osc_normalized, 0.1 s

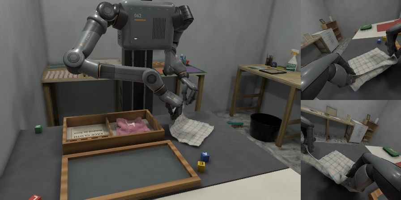R 393 51 101, -20 17 -96, 66 75 0, 0, tips 16 33 123, 23 45 123, 6 46 124, -13 48 121. L 267 179 104, 22 -27 -94, -78 -62 0, 0, tips 16 -39 124, 24 -52 126, 6 -48 125, -13 -48 121. Base. Camera 1278 -391 541, -88 31 -36, 32 95 4

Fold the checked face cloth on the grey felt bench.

[0.015, 0.004, 0.001, -0.010, 0.000, -0.027, 1.00, 0.000, 0.000, 0.000, 0.000, 0.000, 0.000, 0.000, 0.000, 0.000, 0.000, 0.000, 0.000, 0.013, 0.005, -0.001, 0.000, 0.000, 0.000, 1.00, 0.000, 0.000, 0.000, 0.000, 0.000, 0.000, 0.000, 0.000, 0.000, 0.000, 0.000, 0.000, 0.000, 0.000, 0.000]
